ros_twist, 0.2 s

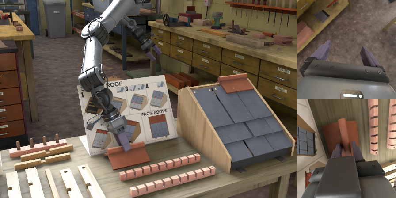R -205 -657 55, 31 -27 -91, 1 -96 29, 36. L 428 382 140, 55 -38 -74, -75 -61 -25, 94. Base. Camera -598 -1732 671, 39 85 -35, 91 -41 1

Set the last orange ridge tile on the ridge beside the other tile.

right_twist: {linear: {x: 0.001, y: 0.000, z: -0.002}, angular: {x: -0.01, y: 0.00, z: 0.00}}
right_gripper: {position: 0.000}
left_twist: {linear: {x: 0.000, y: 0.000, z: 0.000}, angular: {x: 0.00, y: 0.00, z: 0.00}}
left_gripper: {position: 0.094}
cmd_vel: {linear: {x: 0.000, y: 0.000}, angular: {z: 0.00}}
